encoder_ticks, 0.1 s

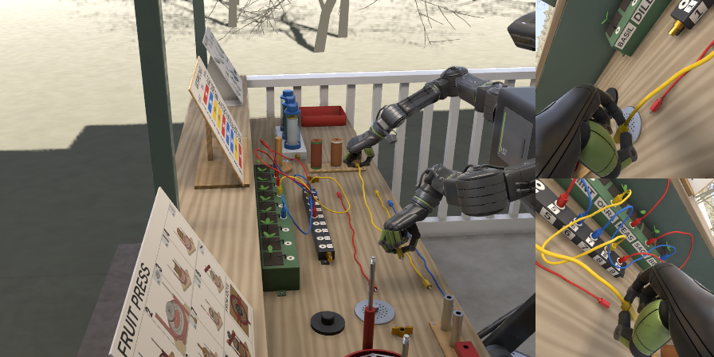R joints 90 89 -106 121 44 -56 49, 421 -433 127, 0 -21 -98, 100 -6 1, 1, tips 17 35 105, 18 59 107, 6 45 63, -10 44 56, -22 42 51. L joints 89 28 -111 123 42 -95 96, 419 119 107, 0 32 -95, -100 0 -1, 2, tips 18 -35 105, 18 -59 108, 7 -45 63, -10 -43 56, -22 -42 51. Torso joints 402. Base. Camera 812 1384 886, -4 -92 -40, -100 5 -2
3067,3056,843,3421,2549,1416,2601,1,17,35,105,18,59,107,6,45,63,-10,44,56,-22,42,51,3064,2363,781,3449,2531,966,3135,2,18,-35,105,18,-59,108,7,-45,63,-10,-43,56,-22,-42,51,402,0,0,2048

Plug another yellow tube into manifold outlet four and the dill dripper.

3102,3024,894,3377,2704,1424,2607,0,17,44,101,20,49,102,6,45,63,-10,44,56,-22,42,51,3085,2470,836,3479,2546,1060,3112,0,19,-44,101,20,-49,103,7,-45,62,-11,-43,56,-21,-41,51,402,0,0,2048
